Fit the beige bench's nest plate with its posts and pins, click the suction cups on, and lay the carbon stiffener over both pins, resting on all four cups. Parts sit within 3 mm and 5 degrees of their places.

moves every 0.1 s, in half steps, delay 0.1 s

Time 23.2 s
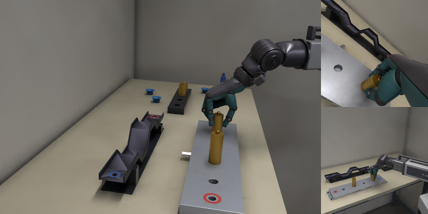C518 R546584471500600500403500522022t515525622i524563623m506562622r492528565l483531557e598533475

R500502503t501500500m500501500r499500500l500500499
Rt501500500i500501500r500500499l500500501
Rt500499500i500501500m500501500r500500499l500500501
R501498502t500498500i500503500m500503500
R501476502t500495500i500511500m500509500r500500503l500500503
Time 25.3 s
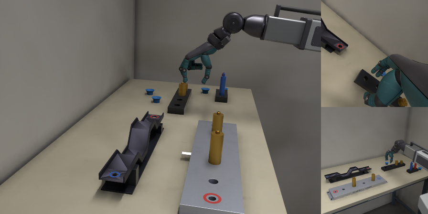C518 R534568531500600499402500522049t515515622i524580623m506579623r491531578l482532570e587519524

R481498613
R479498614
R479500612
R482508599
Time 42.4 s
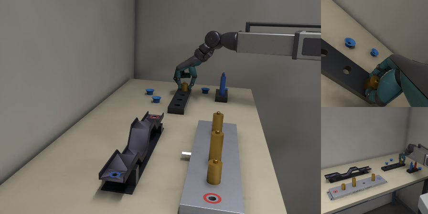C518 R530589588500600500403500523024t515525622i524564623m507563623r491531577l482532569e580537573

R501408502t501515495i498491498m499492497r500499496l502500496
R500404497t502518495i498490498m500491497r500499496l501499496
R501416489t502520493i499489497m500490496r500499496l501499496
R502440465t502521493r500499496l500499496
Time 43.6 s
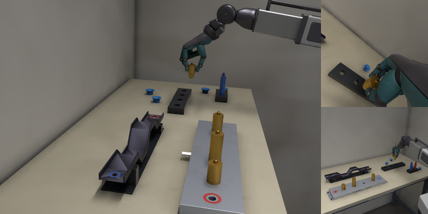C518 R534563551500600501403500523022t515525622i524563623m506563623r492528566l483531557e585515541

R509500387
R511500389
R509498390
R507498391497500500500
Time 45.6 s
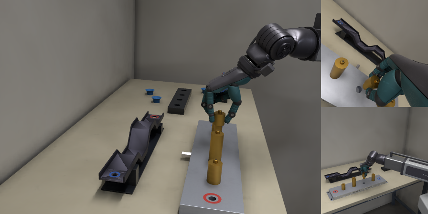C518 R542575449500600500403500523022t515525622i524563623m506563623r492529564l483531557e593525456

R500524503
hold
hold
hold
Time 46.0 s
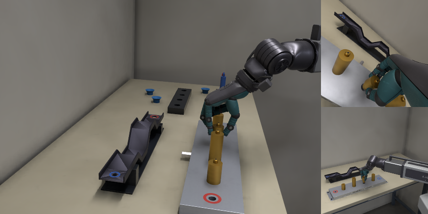C518 R542582448500600500403500523022t515525622i524563623m506563623r492529564l483531557e593531456

hold
hold
R499498506
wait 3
R498500501
R498502501
R498506501
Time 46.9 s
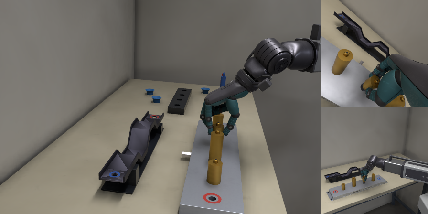C518 R542582449500600500403500523022t515525622i524563623m506563623r492529564l483531557e593531456

R500510500
R500510500
R500510503
R500510503
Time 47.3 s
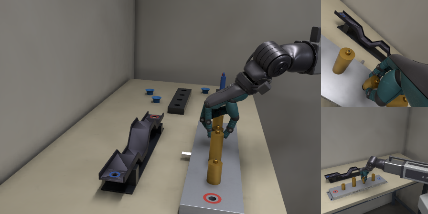C518 R542584448500600500403500523022t515525622i524563623m506563623r492529564l483531557e593532456

R500510503
R498510501
R500510503
R500510503
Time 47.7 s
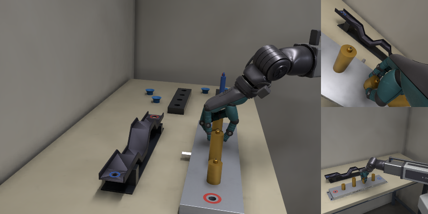C518 R542586448500600500403500523022t515525622i524563623m506563623r492529564l483531557e593534456

R500510503
R500510503
R500510503
R500508503
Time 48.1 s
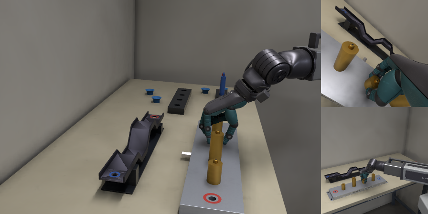C518 R542588449500600500403500523022t515525622i524563623m506563623r492529564l483531557e593536456

hold
hold
R498500501t502511497i499494499m500495498r500500499
Rt500499500i500499500m500499500r500500499l500500499
Ri500501500m500501500r499500500l499500500
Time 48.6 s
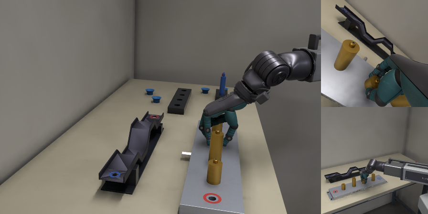C518 R542589449500600500403500523023t515525622i525563623m506563623r492529564l483531557e593537456

R500498503r499500500l500500501
Rt500500499i500501500m500501500r500500501l500500501
R500494503t500499500i500501500m500501500r501500500l501500500
R500470503t500496500i500505500m500505500r501500500l501500501
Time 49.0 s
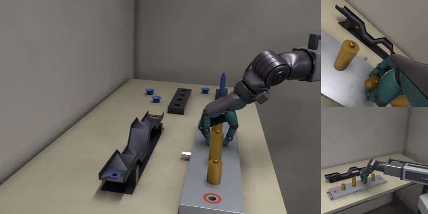C518 R542589449500600500403500523027t515523622i525565623m506565623r492529565l482531557e593537456

R501444504t500492500i500510500m500511500r500500503l500500506
R505424522500496500500t500494500i499510500r499499506l500500509
R508418545500492500500t501498500r499501509l500499508
R515436576500486500500t501502500l500501507
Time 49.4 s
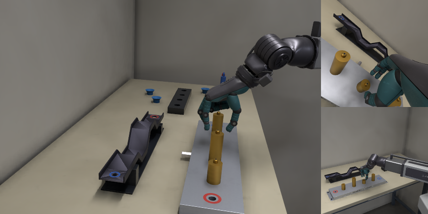C518 R542577451500600500402500521043t514517622i524574623m506575623r492528570l482531563e593529457

R521460599500482500500r499502505
R523480612500480500500t500502500r499502504l500502504
R523490615500480500500
R523496618500482500500l500501502
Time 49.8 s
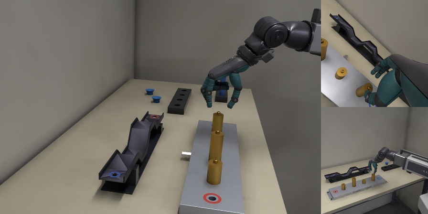C518 R546569471500600500400500508042t515519622i524576623m506576623r491531577l482532569e598521476

R523494618500482500500l500500502
R524494616502480499500
R523492615502480499500
R523490615502480499500
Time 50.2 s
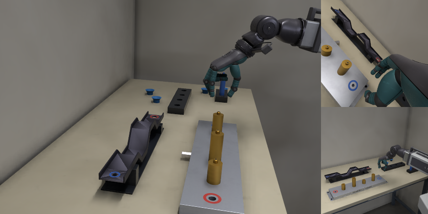C518 R551568495500600500400500494041t515519622i524576623m506576623r491531578l481532570e604520498

R524488616502480499500
R524488616500480500500
R523488615500482500500
R523490615502482499500
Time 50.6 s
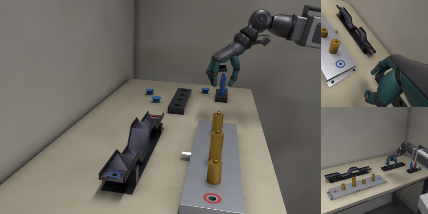C518 R557565518500600499402499480041t515519622i524576623m506576623r491531578l481532571e607518520

R523490615502480499500
R523488615502480499500
R523490618502480499500
R524492616502480499500
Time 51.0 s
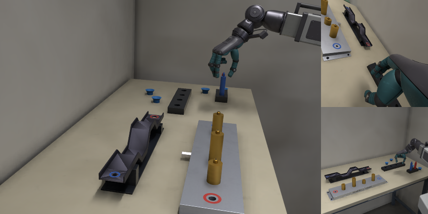C518 R561563542500600500406500466041t515519622i524576623m506576623r491531578l481532571e609516542

R523494615500480500500
R523496615500482500500
R522502611500482497500
R519512590500484497500
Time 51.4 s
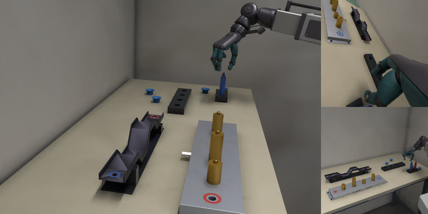C518 R566562565499600500412499453041t515519622i524576623m506576623r491531578l481532571e610515565

R511520565502488499500
R506516533
R503506513
hold
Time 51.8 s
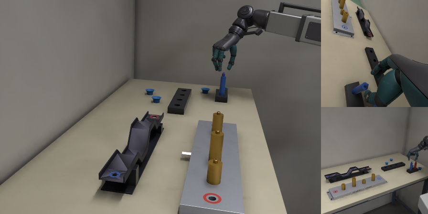C518 R569565577500600500415500447041t515519622i524576623m506576623r491531578l481532571e610517579

hold
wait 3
R500502500
hold
hold
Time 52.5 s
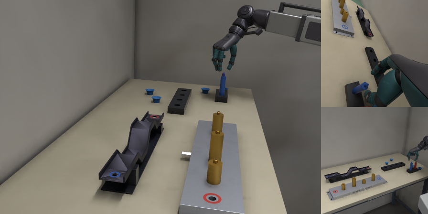C518 R569565577500600500415500447041t515519622i524576623m506576623r491531578l481532571e610517579

hold
R498518501t500503500i500496500m500496500
R498538501t500504500i500495500m500494500
R498552501t500504500i500494500m500494500
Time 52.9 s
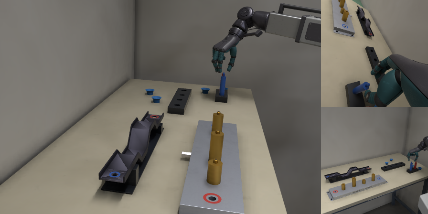C518 R569566576500600500415500447040t515520622i524575623m506575623r491531578l481532571e610518579

R500556500t500504500i500494500m500494500
R501550502t500504500i500494500m500494500
R500542503t500504500i500494500m500494500
R500528503t500504500i500494499m500494499
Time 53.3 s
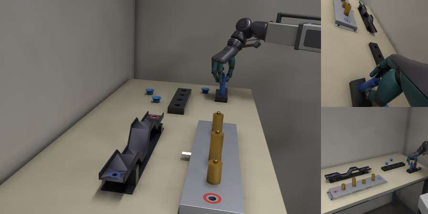C518 R569578576500600500415500447026t515525622i524566623m506566623r491531578l481532571e610527579

R498516501t500504500i500494499m500494500
R500506500t499504500m500495500
Rt499504500m500495500
Rt500499500i500503501m500495500
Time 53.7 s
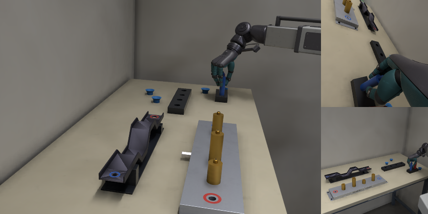C518 R569581576500600500415500447017t515528622i524561622m506560623r491531578l481532571e610531579

Rt501505499i500502500m500498499
Rt502514496i499497499m500495497r500499497l501500498
Rt502518494i499494498m500494496r500499496l502499496
Rt500509497i499497499m500495497
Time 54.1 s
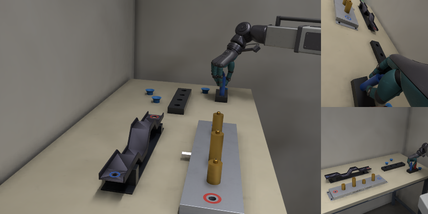C518 R569581576500600500415500447014t516531622i524562622m506558623r491531577l482532569e610531578

Rt500509497i499496499m499494497r500499496l502500496
R500496503t500512496i499494499m499492497r500499496l502500496
R500476503r500499496l502500496
R499454498t500513496i499493499m500492497r500499496l501500496
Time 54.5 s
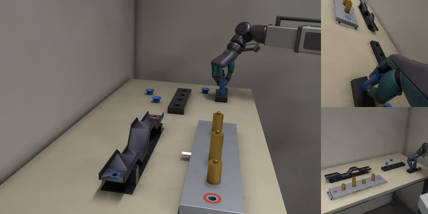C518 R569581576500600500415500447013t516531621i523562622m506558623r491530573l483531564e610531579

R496448483500502500500t500514495i499493498m500492496r500499496l501499496
R491458461500504500500t500516495i499492498m500491496r500499496l500500497
R485474430500506500500t501518494i499492498m499490496r500499496l500500497
R478490405498508501500t501520492i498491497m499489495r500500496
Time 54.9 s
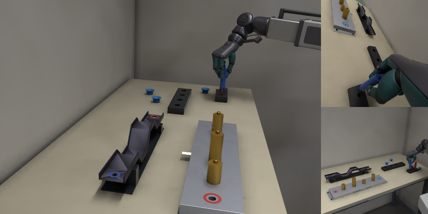C518 R568571571500600501414500449013t515531622i524561622m507558623r492529569l483530559e609523575

R476496394498508501500r500500496
R478498392498508501500
R478498392498510501500r500500497
R476500394497510500500
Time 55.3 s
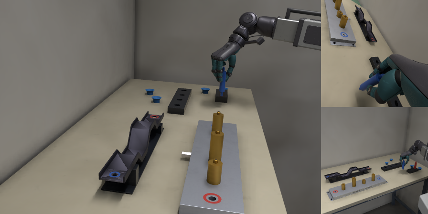C518 R563571548500600500411500454012t516532621i523561622m506557623r492528566l483531557e608522556

R475500392497508500500
R475500392498508501500
R478498392498508501500
R478498392498510501500
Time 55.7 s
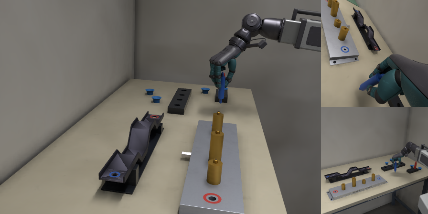C518 R558571528500600500409500459012t516532621i523561622m506557623r492528565l483531557e605522535

R476500394498510501500
R476500394498508501500
R477500395498508501500
R478502399498508501500
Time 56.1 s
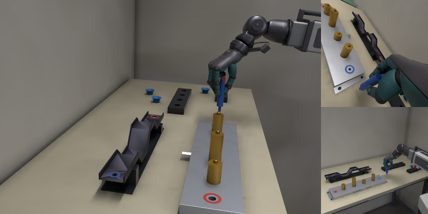C518 R553571503500600500406500466012t516532621i523561622m506557623r492528565l483531557e603522516

R480510418498508501500
R488518443
R493514472t500519493i499490498r500501498l501500500
hold
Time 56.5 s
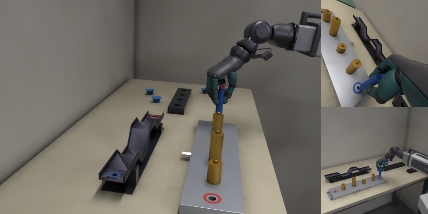C518 R549573487500600500405500470012t516532621i523561622m506557623r492528565l483531557e600524500

hold
hold
hold
hold
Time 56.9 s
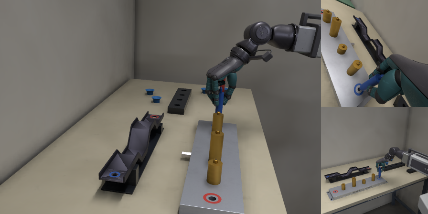C518 R549574487500600500405500470012t514531622i524560622m506557623r492529565l483531556e600525500

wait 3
R500500503
R499502506496502501500
R499506506
R500510503497500500500
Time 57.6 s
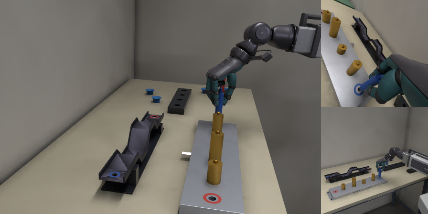C518 R549574487499600498404499471012t514531622i524560622m506557623r492529565l483531556e600525500

R500510503
R500510503
R500510503
R500510503
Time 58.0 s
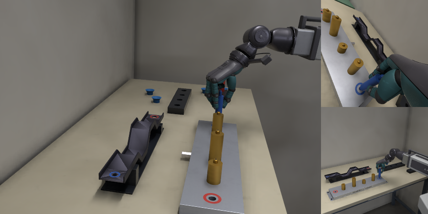C518 R549576487500600498404499471012t514531622i524560622m506557623r492529565l483531556e600527501

R500510503
R500510503
R500510503t502520492i498492498r500500498
R500510503
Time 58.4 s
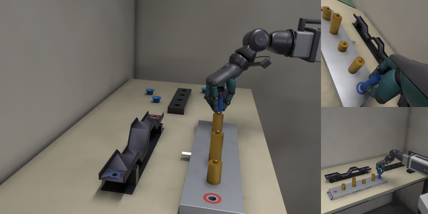C518 R549579487499600498404499471012t514531622i524560622m506557623r492529565l483531556e600529501

R500510503
R500510503
R500508503
hold
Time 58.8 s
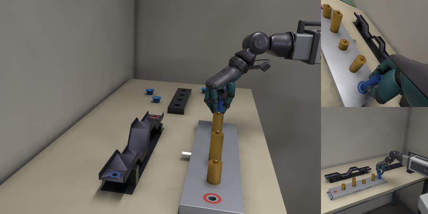C518 R549581487499600498404499471012t515531622i523560622m506557623r492529564l483531556e600531501

hold
Rt501510497i500496499m500495498r500500499
R500500503t499500500i500499500m500500501r500500501l500500501
Rt500499500i500501500m500501500r499500500l499500500
Rr500500499l500500499
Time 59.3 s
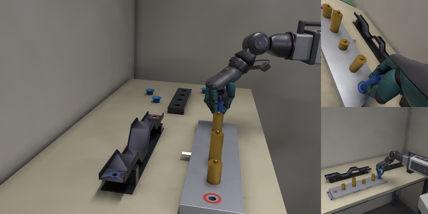C518 R549581487499600498404499471014t515530622i524560622m506558623r492529565l483531556e600531501

Rt500500499i499501500m500501499r500500499l501500500
R500494503t500499499i500501500m500501499l501500500
R500470503t500496499i500505500m500506499r500500501l500500501
R500442503t500492500i500512500m500512500r499501507l500500506
R501426504t500491501m500513501r499501506l500499508
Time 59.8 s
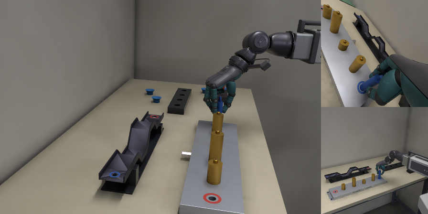C518 R549579487499600498404499471019t514528621i523563623m506560622r492529565l483531556e600529501

R503426513t501492501i500510500m500512501l499501507
R509446547t501496500r500501503l500501505
R516468580t500499500m500503500r500501503l500501503
R522486603r500501503
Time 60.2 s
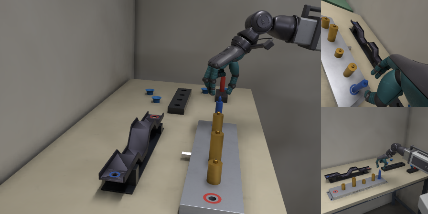C518 R550565491499600498404499471042t515519622i523576623m506575623r492530572l482531563e601518504

R523494612r500501503l500501502
R523498618r500501503l500501502
R523500618502500499500r500500503l500501505
R526498618l500501505
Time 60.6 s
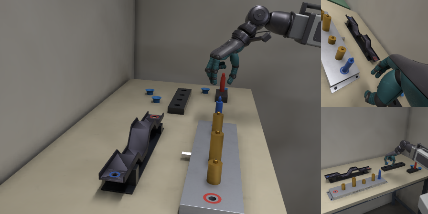C518 R555563513499600497404498470042t515519622i523576623m506576623r492531576l482532566e605516522

R526498618
R524498616503500500500
R523498618
R526496618
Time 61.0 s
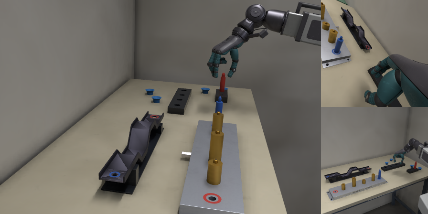C518 R560562537499600498404498470042t515519622i523576623m506576623r492531578l482532570e609516541

R526498618503502497500
R524498616
R523498618
R523498618
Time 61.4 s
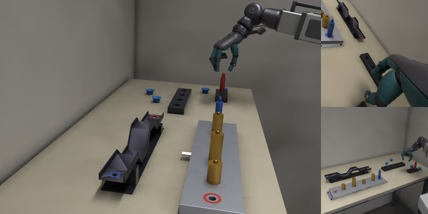C518 R565562561499600499404499471042t515519622i523576623m506576623r492531578l482532570e612515560

R525500614502500499500
R523506605
R519516590
R510532557
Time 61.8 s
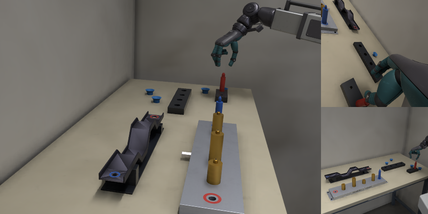C518 R570562584499600499404499471042t515519622i523576623m506576623r492531578l482532570e615515580

R504544525
R501532504
hold
hold
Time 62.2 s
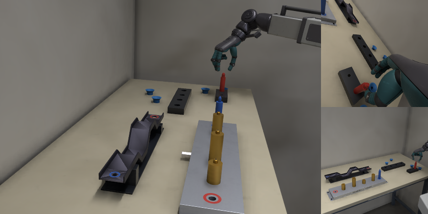C518 R572569592500600499404499471042t515519622i523576623m506576623r492531578l482532570e615521587

hold
hold
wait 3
R500520500t500504500i500497500m500496500
R500540500t500505500i500495500m500494500
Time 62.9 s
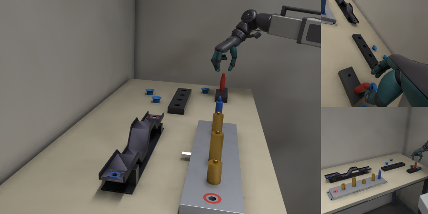C518 R572569591500600499404500471042t515519622i523576623m506576623r492531578l482532570e615520586

R498554501t500505500i500495500
R498556501t500504500i500495500m500494500
R500550503t500504500i500495500m500494500
R500540503t500504500i500495500m500494500
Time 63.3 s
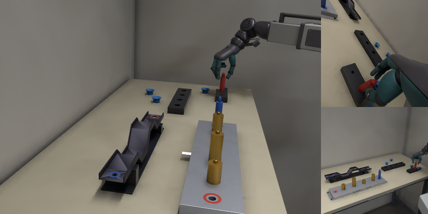C518 R572579591500600499404500471031t515524622i523571623m506570623r492531578l482532570e615529586

R498528501t500505500i500495500m500494500
R500516500t500505500i500495500m500494500
R500506500t500505500i500495500m500494500
Rt500501500i500495499m500494500
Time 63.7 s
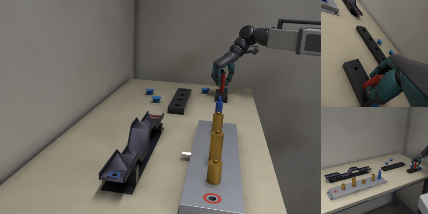C518 R572585591500600499404500471019t515529622i523565623m506562623r492531578l482532570e615534586

Ri500495499m500499499
Rt500500499m500500499
Rt500506498i500502500m500496498
Rt501514496i499499500m499492498r500499497l501499498
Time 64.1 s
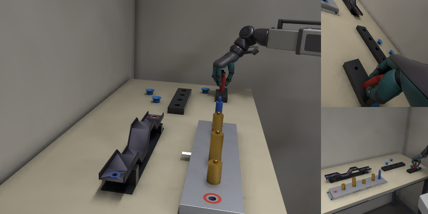C518 R572585591500600499404500471016t515528622i524560622m506560623r492531578l482532570e615534586

Rt502518495i499496499m499490497r500499496l501499496
Rt502516495i499493498r500499496l502499496
R500496503i499492498m500490496r500499496l502499496
R500474503t501515495r500499496l502500496
